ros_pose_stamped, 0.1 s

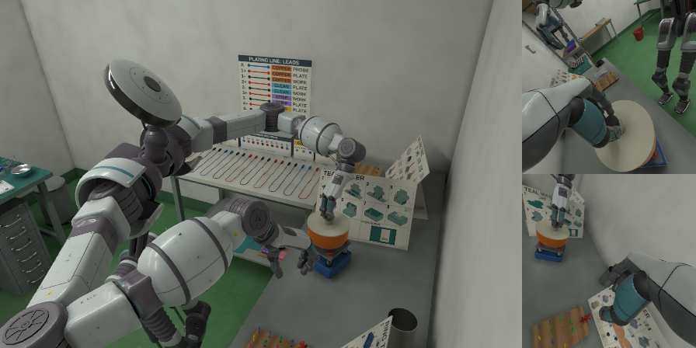R 547 -242 404, 0 0 -100, 87 50 0, 44, tips 21 26 153, 34 90 155, 9 91 155. L 635 226 265, -1 0 -100, 33 94 0, 25, tips 32 -35 153, 33 -85 154, 7 -75 152. Base. Camera 648 -963 1127, -20 84 -51, 98 21 -3
right_pose: {position: {x: 0.5471, y: -0.2419, z: 0.4042}, orientation: {x: 0.501, y: 0.865, z: 0.001, w: 0.000}}
right_gripper: {position: 0.0444}
right_thumb: {thumb_x: 0.0210, thumb_y: 0.0257, thumb_z: 0.1532}
right_index: {index_x: 0.0341, index_y: 0.0904, index_z: 0.1546}
right_middle: {middle_x: 0.0093, middle_y: 0.0906, middle_z: 0.1546}
left_pose: {position: {x: 0.6347, y: 0.2261, z: 0.2650}, orientation: {x: -0.168, y: -0.986, z: -0.002, w: 0.005}}
left_gripper: {position: 0.0251}
left_thumb: {thumb_x: 0.0317, thumb_y: -0.0347, thumb_z: 0.1528}
left_index: {index_x: 0.0327, index_y: -0.0850, index_z: 0.1545}
left_middle: {middle_x: 0.0072, middle_y: -0.0753, middle_z: 0.1518}
base: {forward: 0.0000, left: 0.0000, turn_left: 0.000}

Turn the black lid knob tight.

right_pose: {position: {x: 0.5465, y: -0.2415, z: 0.4044}, orientation: {x: 0.501, y: 0.865, z: 0.001, w: 0.001}}
right_gripper: {position: 0.0446}
right_thumb: {thumb_x: 0.0211, thumb_y: 0.0255, thumb_z: 0.1533}
right_index: {index_x: 0.0342, index_y: 0.0909, index_z: 0.1546}
right_middle: {middle_x: 0.0093, middle_y: 0.0910, middle_z: 0.1546}
left_pose: {position: {x: 0.6332, y: 0.2271, z: 0.2648}, orientation: {x: 0.016, y: -1.000, z: -0.001, w: 0.005}}
left_gripper: {position: 0.0271}
left_thumb: {thumb_x: 0.0324, thumb_y: -0.0346, thumb_z: 0.1518}
left_index: {index_x: 0.0327, index_y: -0.0873, index_z: 0.1545}
left_middle: {middle_x: 0.0072, middle_y: -0.0778, middle_z: 0.1518}
base: {forward: 0.0001, left: 0.0002, turn_left: 0.000}
